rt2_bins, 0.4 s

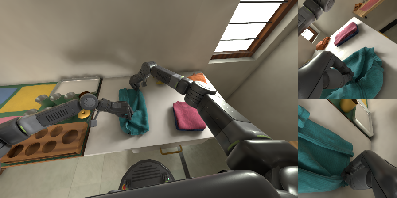R 628 4 860, 16 -8 -98, 27 96 -4, 0, tips 15 46 123, 22 50 125, 3 49 126, -13 47 122, -27 49 109. L 386 63 871, 0 -24 -97, -4 97 -24, 0, tips 15 -48 124, 23 -53 127, 7 -48 123, -12 -47 122, -28 -49 109. Base. Head -8 48. Camera 90 -10 1380, 63 -9 -77, -14 -99 1

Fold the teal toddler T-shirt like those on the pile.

0 127 130 128 131 128 128 255 128 128 128 128 128 128 128 128 128 128 128 128 128 128 128 128 133 127 131 128 128 255 128 128 128 128 128 128 128 128 128 128 128 128 128 128 128 128 128 128 128 128
